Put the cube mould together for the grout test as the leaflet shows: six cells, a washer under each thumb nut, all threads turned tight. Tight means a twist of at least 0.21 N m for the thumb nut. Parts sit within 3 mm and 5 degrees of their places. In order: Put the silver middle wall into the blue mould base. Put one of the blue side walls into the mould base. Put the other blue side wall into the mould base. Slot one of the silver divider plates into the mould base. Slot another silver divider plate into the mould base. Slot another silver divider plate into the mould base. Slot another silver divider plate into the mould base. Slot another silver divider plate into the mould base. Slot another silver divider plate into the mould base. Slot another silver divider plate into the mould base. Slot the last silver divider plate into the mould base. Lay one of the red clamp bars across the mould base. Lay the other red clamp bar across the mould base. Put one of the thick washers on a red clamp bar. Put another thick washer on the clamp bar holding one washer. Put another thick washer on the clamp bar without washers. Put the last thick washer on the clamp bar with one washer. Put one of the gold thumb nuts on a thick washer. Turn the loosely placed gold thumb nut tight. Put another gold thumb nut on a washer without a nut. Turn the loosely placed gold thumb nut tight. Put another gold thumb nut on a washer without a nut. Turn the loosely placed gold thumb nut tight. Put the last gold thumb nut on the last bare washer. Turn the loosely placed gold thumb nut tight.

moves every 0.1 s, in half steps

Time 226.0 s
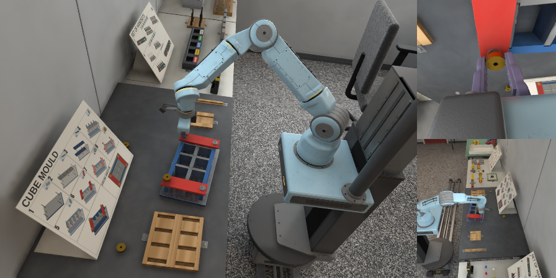C546 R496711463500600500493500400026e558619496

R506500498500556500500
R509500496500580500500e505468461
R508500494500594500500e504458442
R508500494502600499500
R507500493502604499500
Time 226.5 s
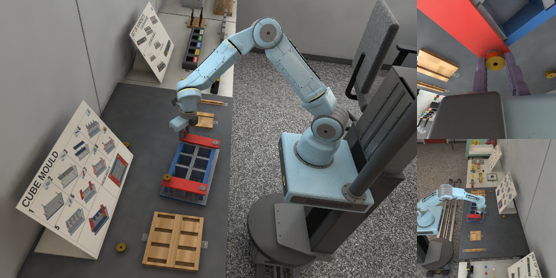C546 R499711462500600500427500432026e558612486

R504500492502604499500
R503500491502606499500
R502500489502610499500
R499500488502612499500
R496500491502612499500
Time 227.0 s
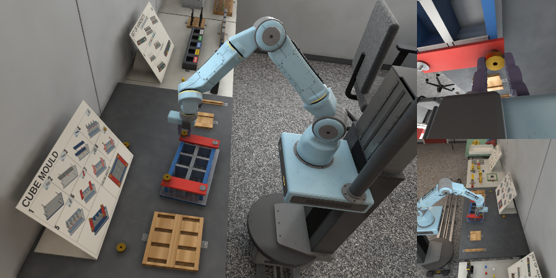C546 R499711459499600499404499527025e558607475

R494502492502612499500
R493502493501614497500
R489502495501616497500
R488502496501616497500
R487502499502614499500
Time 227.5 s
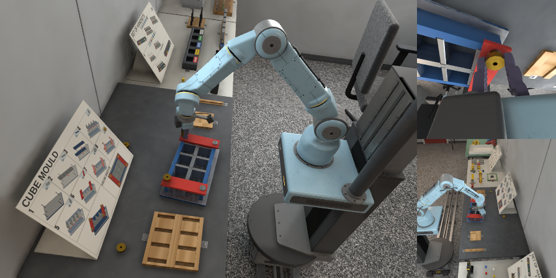C546 R497711457499600500478500598025e557606463

R488502503502614499500
R489502505502614499500
R490502507502612499500
R492502510501612497500
R493502512501612497500e491510470
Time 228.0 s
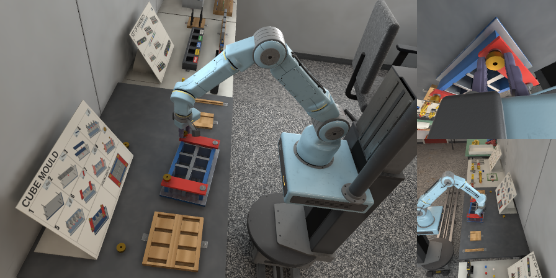C546 R494711458499600500576501565025e555607452

R495502513502614499500
R497502514502614499500
R500502514502614499500
R503502515502614499500
R506502513500612500500
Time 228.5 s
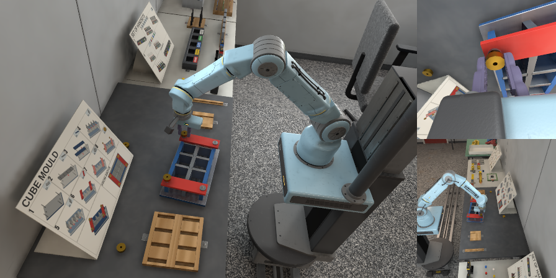C546 R493711461500600500593500463025e554610442

R508502512500614500500
R510502510500614500500
R512502507500612500500
R512502504500614500500
R511502502500606500500
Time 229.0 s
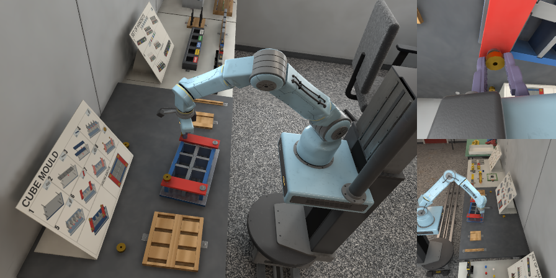C546 R496711463500600500511500401025e553613429

R510500500500590500500
R507500500500566500500
R504500499500534500500e500504490
hold
hold
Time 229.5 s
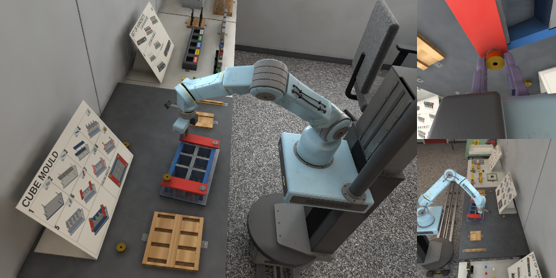C546 R498712463500600500461500408025e553616423

R500500500500498500513
hold
hold
hold
R500500500500498500500
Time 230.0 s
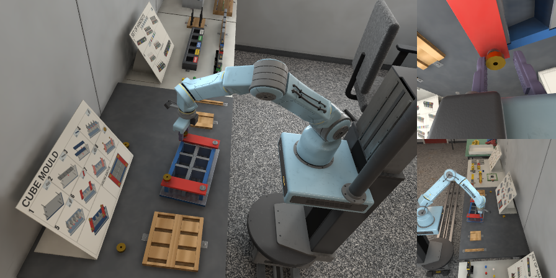C546 R498712463500600500462500408038e553616424

R499500506500474500500
R495500511500444500500
R490500510500416500500
R484502501500396500500
R483500497500386500500
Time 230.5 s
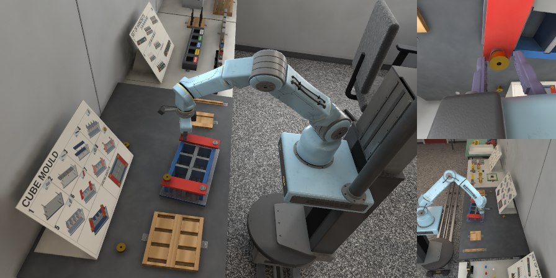C546 R496712465500600500521500402038e553613432

R484500494499386498500
R488500489499386498500
R488500486500384500500
R493500483500386500500
R496500483500384500500
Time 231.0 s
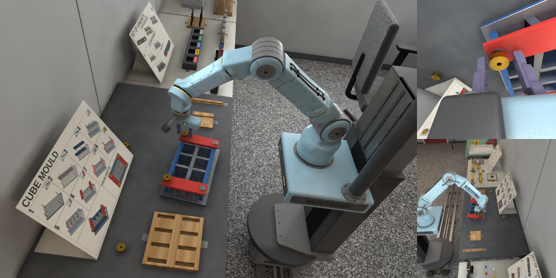C546 R492712461500600500597500474038e553610443

R500500483500386500500
R505500482500386500500
R508500483500386500500
R511500488499384498500
R513500491499384498500
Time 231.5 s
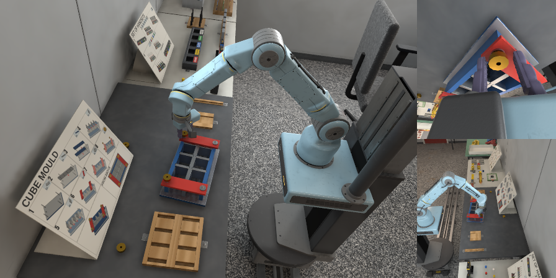C546 R493711457500600500567500574038e554608453

R516500491500384500500
R518500495500386500500
R518500498500384500500
R517500503498386501500
R517498508498384501500
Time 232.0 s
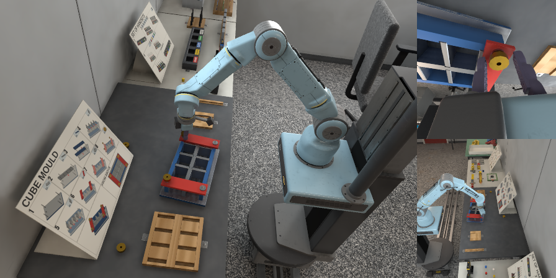C546 R498711456500600500464500593038e557606463

R515498511500384500500e508502555
R512500514500384500500e508506555
R509500516499388498500
R506500515499390498500
R501502516498392501500
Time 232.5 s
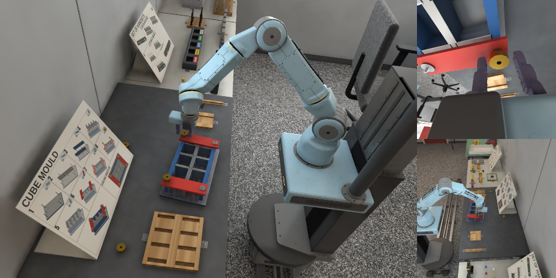C546 R501711460500600501401500512038e559607477

R499502516498394501500
R496500515498396501500
R492500513497398499500
R491500511499404498500e497524541
R488500503500412500500e494528538
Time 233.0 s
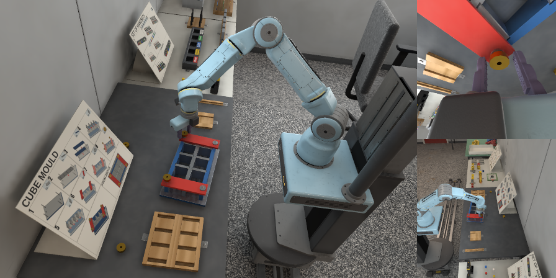C546 R499711463500600500434500425038e559612488

R487500499498430501492e494524531
R492500498500464500500e496514515
R497500499500488500463
hold
hold
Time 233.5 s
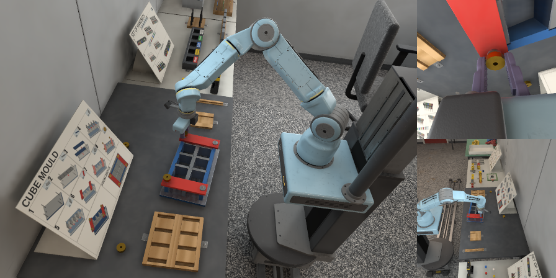C546 R497711463500600500463500407025e558616492

hold
R503500501500512500500
R504500499500538500500
R508500497500566500500e501482473
R508500494502588499500e501472456
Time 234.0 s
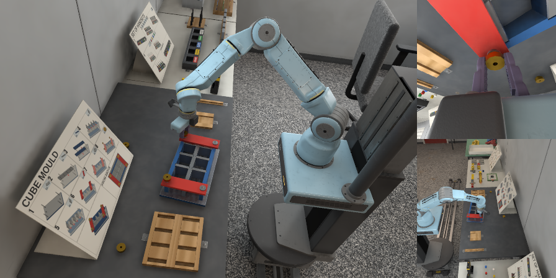C546 R498711463500600500440500420025e558614490

R507500493502602499500e502474453
R506500491502606499500
R503500491502608499500
R500500490502608499500
R499502491502608499500
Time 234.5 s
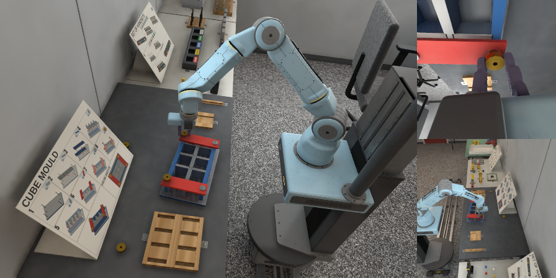C546 R499711460499600499400499507025e558608478

R496502491503610498500
R494502492502612496500
R493502493501612497500
R491502494502612499500
R489502498502614499500
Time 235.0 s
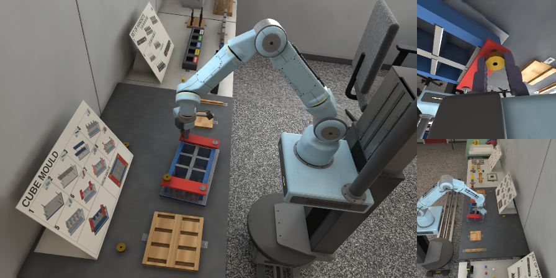C546 R498711457499600500457500590025e557606466

R488502501502614499500
R489502502502612499500
R489502505502614499500
R490502507502612499500
R491502508502612499500
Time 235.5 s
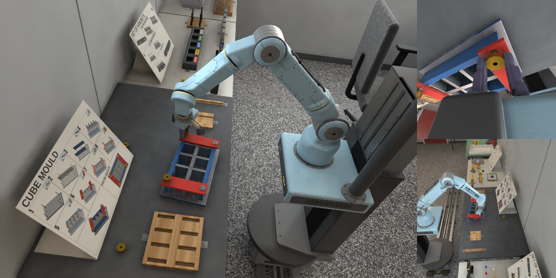C546 R494711458499600500560500580025e555607454

R493502512501612497500
R496502512499614498500e492508471
R497502514502614499500e494508470
R500502514502612499500e495508465
R503502512502612499500
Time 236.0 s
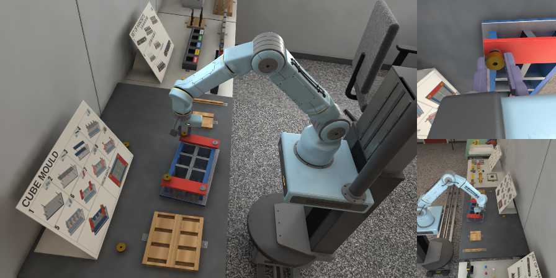C546 R493711461500600500599500486025e554609445

R506502513500612500500
R508500512500612500500
R508500509500612500500
R510500508500606500500
R511500505500602500500
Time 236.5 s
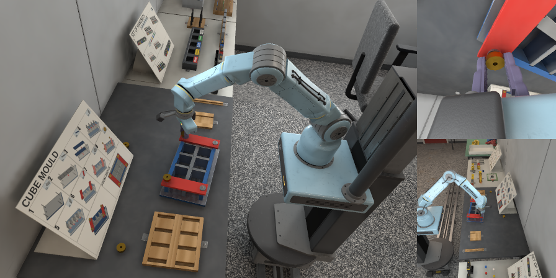C546 R495712463500600500537500407025e553612434

R509500503500588500500
R508500502502574499500
R506500501502558499500
R504500499500544500500
R503500501500526500500
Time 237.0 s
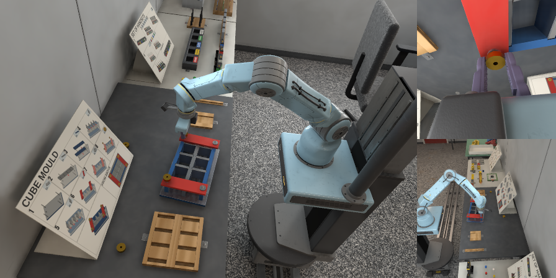C546 R497712464500600500476500403026e553615426

hold
R500500500
hold
R500500500500502500512
hold
hold
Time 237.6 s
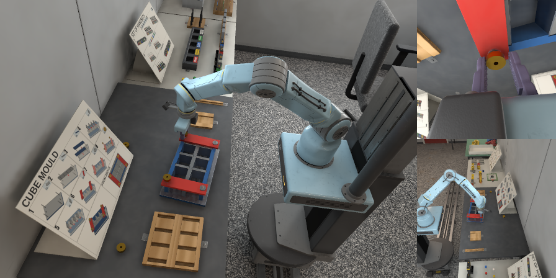C546 R497712464500600500472500404037e553615425

hold
hold
hold
R498482501
R496466501500498500500
R490466500499484503500
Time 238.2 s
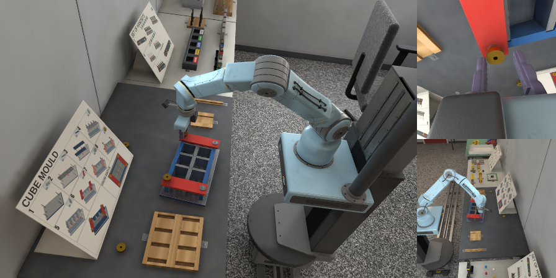C546 R497708464500600500473500404038e554614425

R480478499499466503500
R469488497498440504500
R461496493496416505500
R458498495497404507500
R458500495498402508500
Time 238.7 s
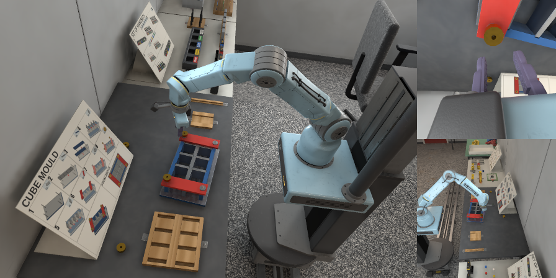C546 R488705463496600497534498406038e553612435

R459500494500404510500
R459502494501402512500
R458504492502402511500
R458504492503402512500
R459504494505402514500
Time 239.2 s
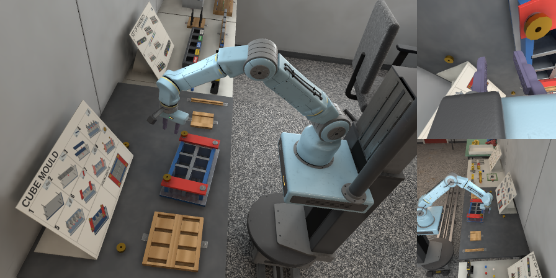C546 R477705461491599493596507471038e549614447

R461502495505404514500
R459504494505404514500
R459504494506404515500
R459504494508402519500
R459504494508404519500
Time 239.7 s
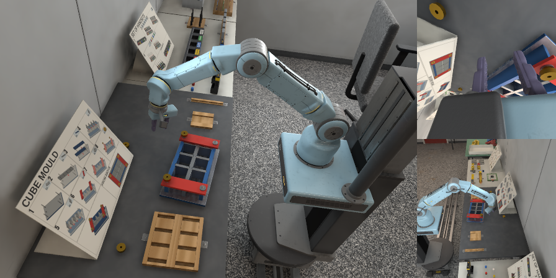C546 R466706459486598488578519559038e545620458

R459506494511404519500
R459506494512404521500
R458508492512404521500
R457512493513404523500
R454520493514404524500
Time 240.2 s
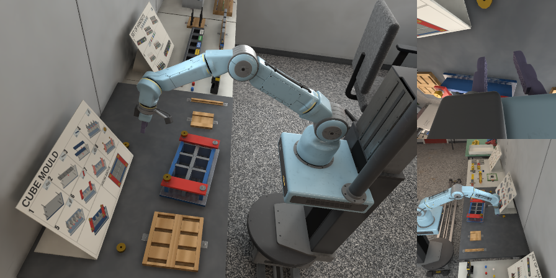C546 R454708457480597483497516599038e540631466

R452528494516408523500
R451546492515418521500
R453560491512434518500
R466560492508462512500
R478550493
